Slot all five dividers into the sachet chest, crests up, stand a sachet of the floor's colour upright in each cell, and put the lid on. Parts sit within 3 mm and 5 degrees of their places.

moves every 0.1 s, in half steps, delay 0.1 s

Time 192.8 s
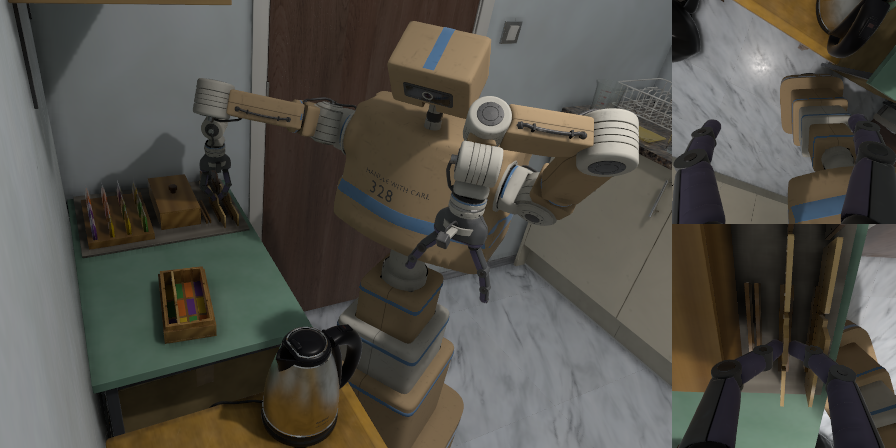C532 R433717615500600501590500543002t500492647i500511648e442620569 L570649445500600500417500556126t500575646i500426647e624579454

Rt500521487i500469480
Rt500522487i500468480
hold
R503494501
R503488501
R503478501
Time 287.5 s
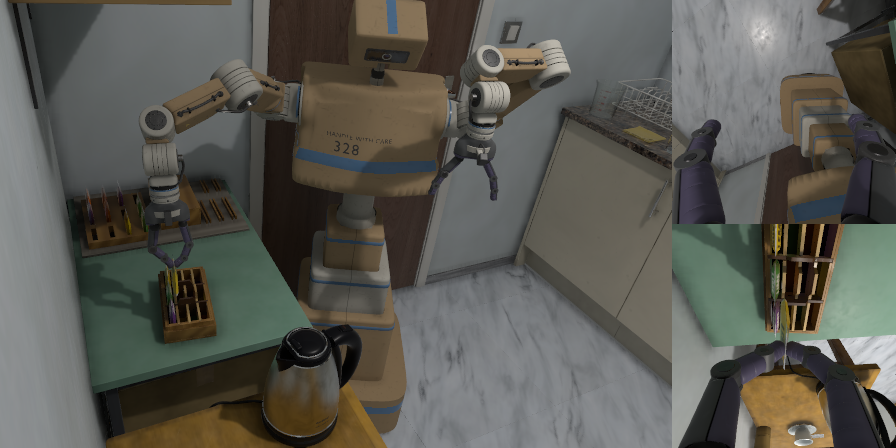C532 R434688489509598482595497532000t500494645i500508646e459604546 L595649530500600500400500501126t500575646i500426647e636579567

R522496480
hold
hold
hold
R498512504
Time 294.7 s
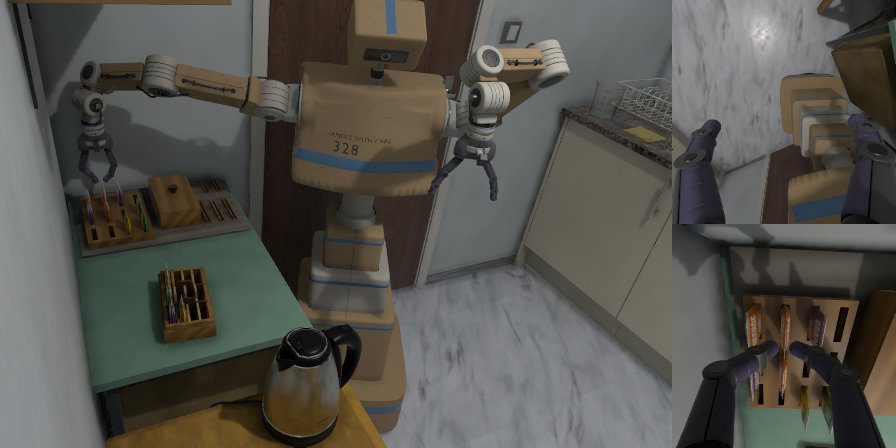C532 R350704605500600500590500543010t500486646i500513647e403619598 L595649530500600500400500501126t500575646i500426647e636579567

hold
hold
R504496500
hold
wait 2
R504512504t500506500i500494500
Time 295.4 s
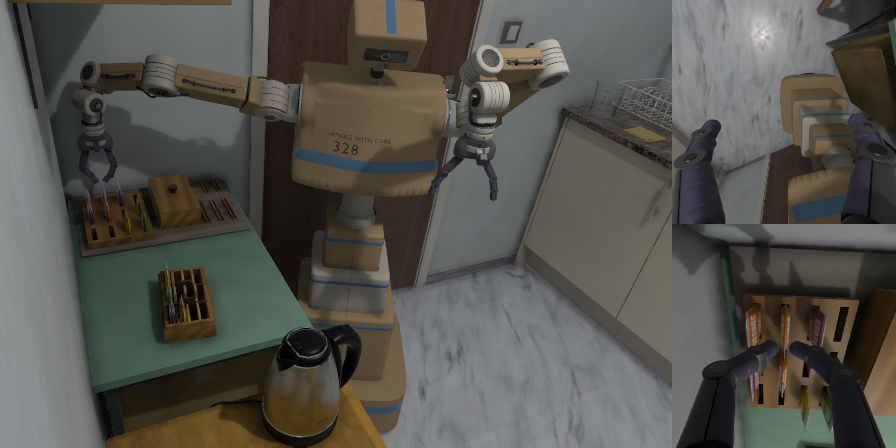C532 R350704604500600500590500543010t500486646i500513647e403619598 L595649530500600500400500501126t500575646i500426647e636579567

R504528504502500500500
R504534504t500506500i500494500
R504530504t500501499i500498499
R504516502t500507497i500490495
R502502502t500516492i500477488
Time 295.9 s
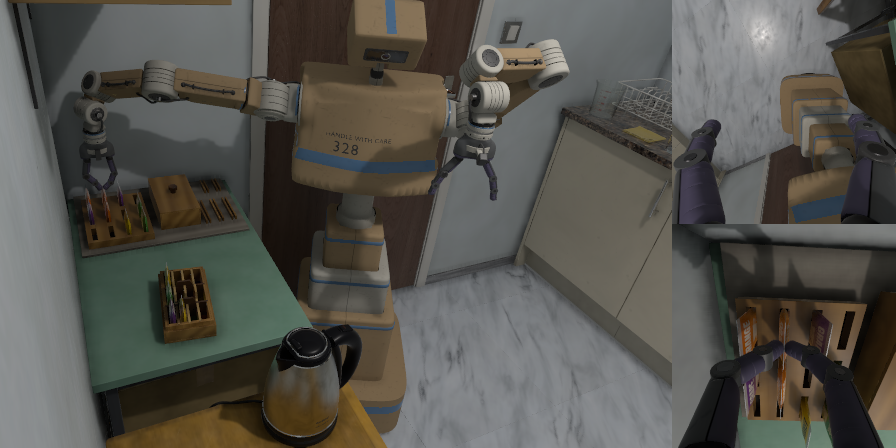C532 R351711605500600501590500543001t500491646i500508647e403623597 L595649530500600500400500501126t500575646i500426647e636579567

Rt500523487i500467480
Rt500523487i500467479
hold
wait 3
R502490502
R502478502
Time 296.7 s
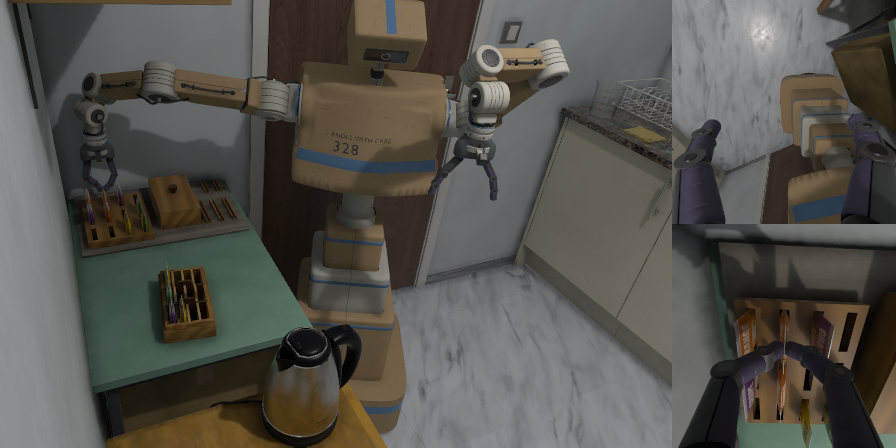C532 R350711605500600501590500543000t500494645i500507646e403623597 L595649530500600500400500501126t500575646i500426647e635579567

R504456500
R504436500
R506414498
R511406493e516440503
R529428468498502498500e528436474
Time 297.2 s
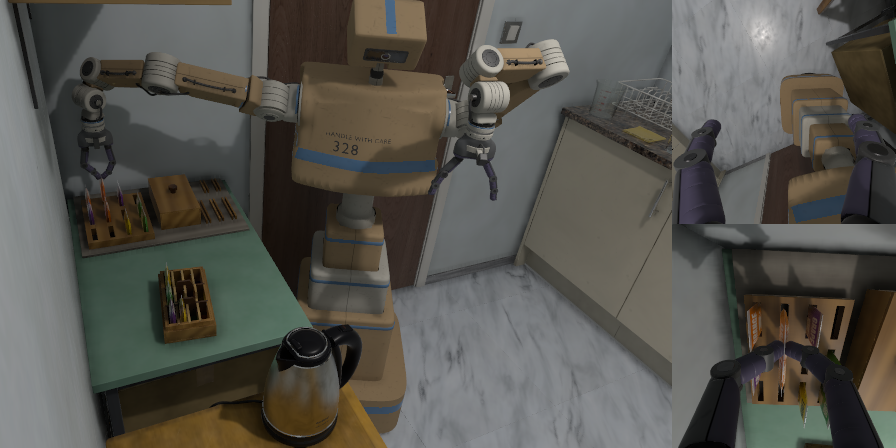C532 R351696604499600501590500543000t500494645i500507646e405612597 L595649530500600500400500501126t500575646i500426647e636579567

R551454442e537446439
R564478425498502498500
R567492419498502498500
R569498419496504496500
R566496423
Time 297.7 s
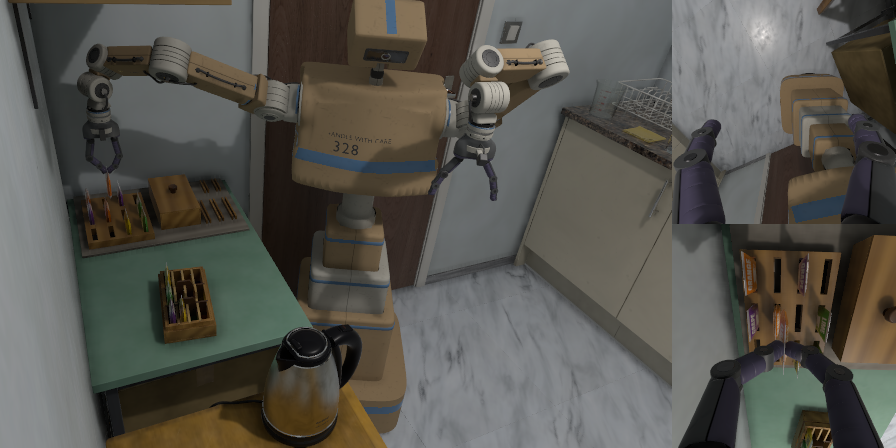C532 R365688587501600499591500541000t500494645i500507646e418602577 L595649530500600500400500501126t500575646i500426647e635579567

R568496421496502496500
R569496419496502496500
R566496421
R569496419498504498500
R566496421496504498500
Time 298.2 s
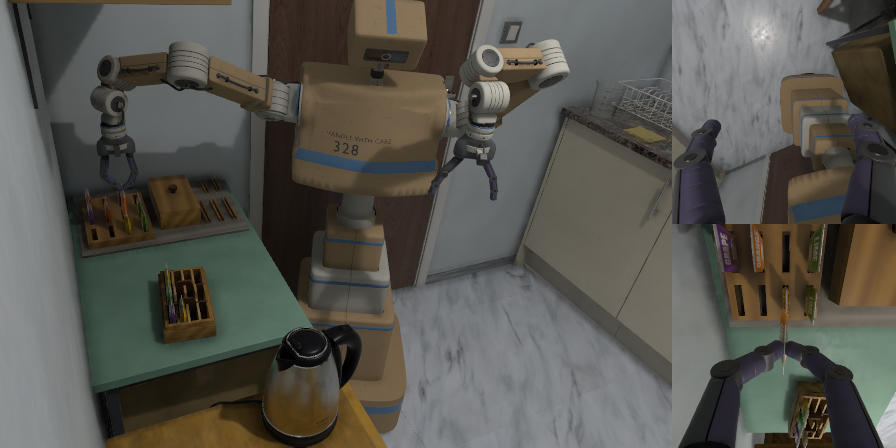C532 R382688564503600496592499539000t500494645i500507646e434599561 L595649530500600500400500501126t500575646i500426647e635579567

R566496423496502496500
R568494421496502496500
R569496419496504498500
R568496421496504498500
R568496423496502498500
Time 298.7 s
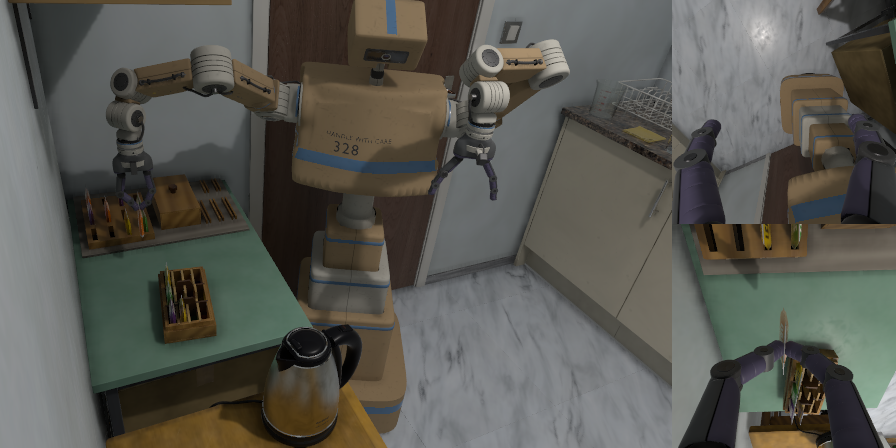C532 R400688543505600493593498536000t500494645i500507646e449597553 L595649530500600500400500501126t500575646i500426647e635579567

R568494421496502498500
R566496421496502498500
R569496419496502498500
R568496421496502498500
R566494423496504498500
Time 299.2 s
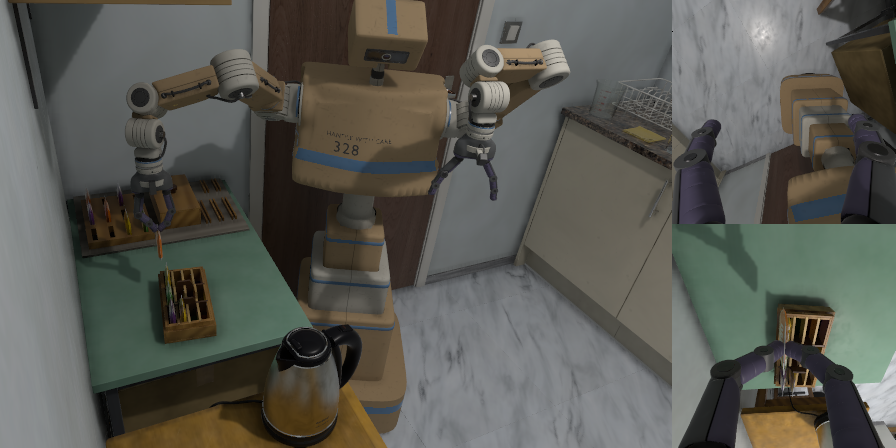C532 R418688521506599491594497534000t500494645i500507646e460598549 L595649530500600500400500501126t500575646i500426647e635579567

R564496427496504498500
R553496440496502498500
R539496459
R520496479496500500500
hold
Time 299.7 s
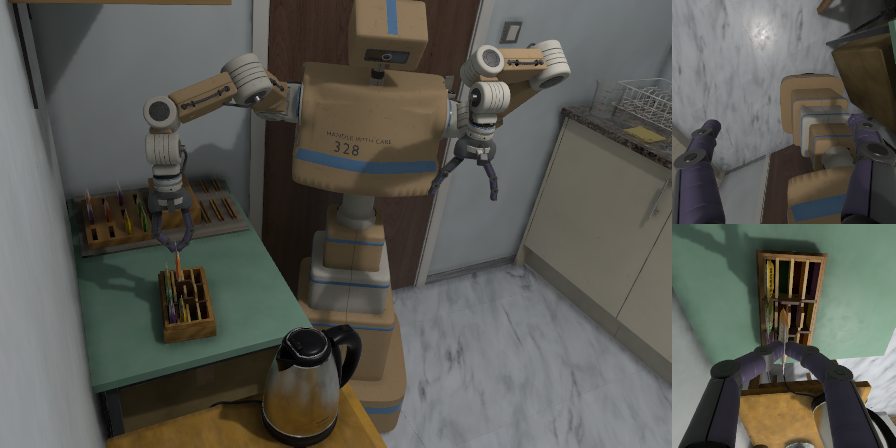C532 R431687505507599489595496532000t500494645i500507646e465599548 L595649530500600500400500501126t500575646i500426647e635579567

hold
hold
hold
hold
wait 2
R498512502
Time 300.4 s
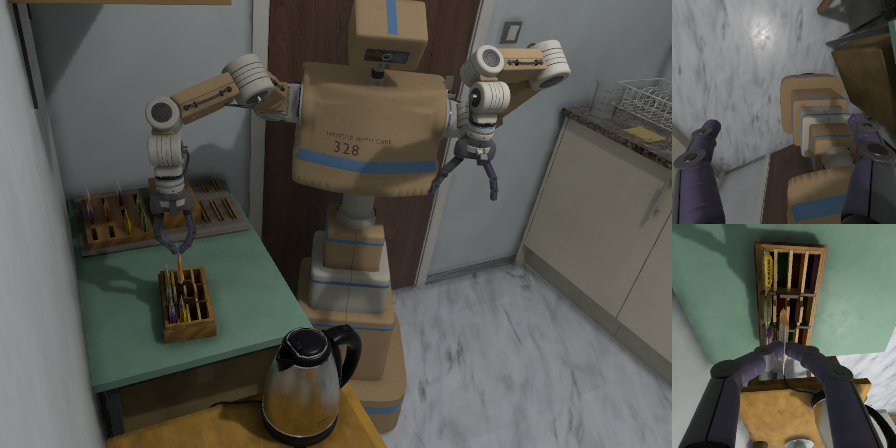C532 R431687504507599488595497532000t500494645i500507646e465599548 L595649530500600500400500501126t500575646i500426647e635579567

R496526502500502502500
R498530502
R502528502
R502522502498500500500
R502516504
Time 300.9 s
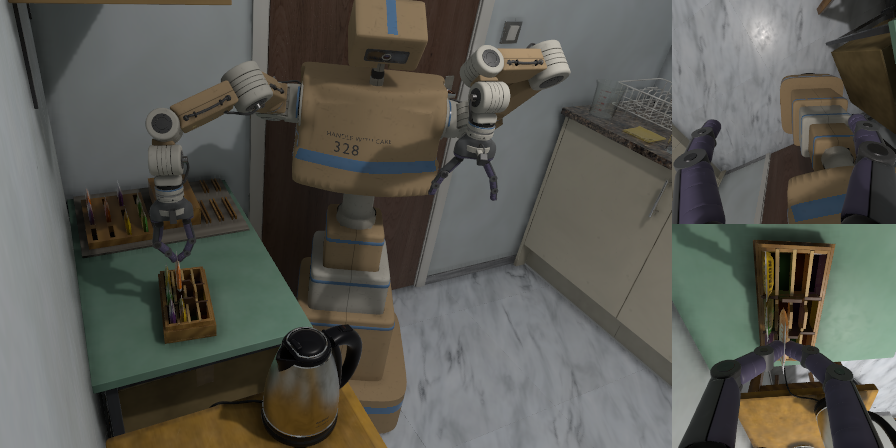C532 R431695504507599488595497531000t500494645i500507646e465603546 L595649530500600500400500501126t500575646i500426647e635579567

R500514506502500500500
R500516506504500502500
R502518500508500503500
R506520494512500505500
R505532490514500505500
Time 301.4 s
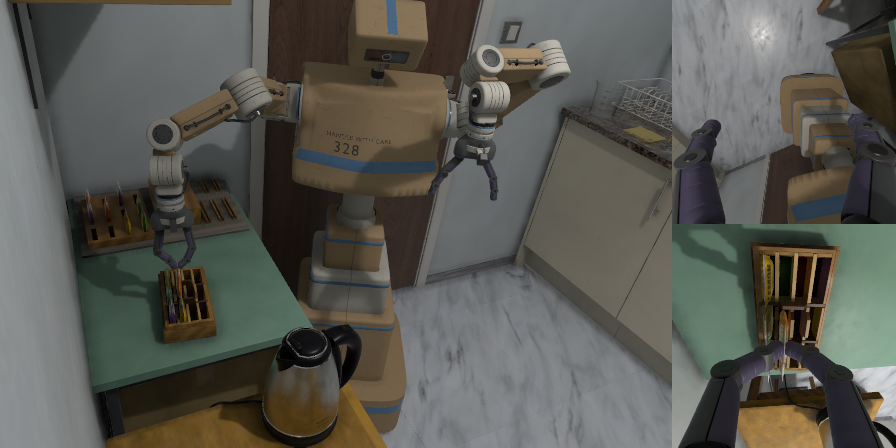C532 R431700504505600492595497531000t500494645i500507646e464608544 L595649530500600500400500501126t500575646i500426647e635579567

R505546490512500505500
R502548494508500503500
R504540498504500502500
R502522500502500502500
R502504502
